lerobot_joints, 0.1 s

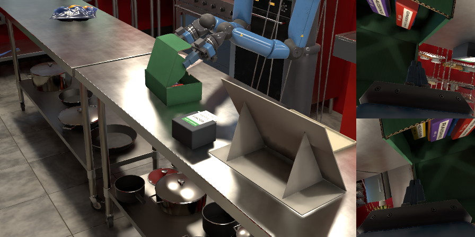R joints -23 -1 115 -34 -62 39, 586 -126 1134, 86 -18 -47, 23 97 5, 2. L joints -22 3 111 -24 -56 29, 613 80 1137, 88 1 -47, -4 100 -5, 2. Torso joints 845. Base. Camera 1586 1641 1801, -46 -77 -44, -86 52 0
{"right_j1.pos": -22.6, "right_j2.pos": -0.7, "right_j3.pos": 114.6, "right_j4.pos": -34.5, "right_j5.pos": -61.9, "right_j6.pos": 39.0, "right_grip.pos": 2, "left_j1.pos": -22.3, "left_j2.pos": 3.1, "left_j3.pos": 110.7, "left_j4.pos": -24.3, "left_j5.pos": -56.5, "left_j6.pos": 28.5, "left_grip.pos": 2, "t1.pos": 844.9, "forward.pos": 0.0, "left.pos": 0.0, "turn_left.pos": 0.0}

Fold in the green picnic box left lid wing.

{"right_j1.pos": -25.2, "right_j2.pos": -7.1, "right_j3.pos": 110.1, "right_j4.pos": -51.0, "right_j5.pos": -46.7, "right_j6.pos": 56.2, "right_grip.pos": 0, "left_j1.pos": -23.7, "left_j2.pos": -3.8, "left_j3.pos": 106.6, "left_j4.pos": -39.3, "left_j5.pos": -38.1, "left_j6.pos": 44.1, "left_grip.pos": 0, "t1.pos": 845.0, "forward.pos": -0.3, "left.pos": 0.0, "turn_left.pos": 0.0}
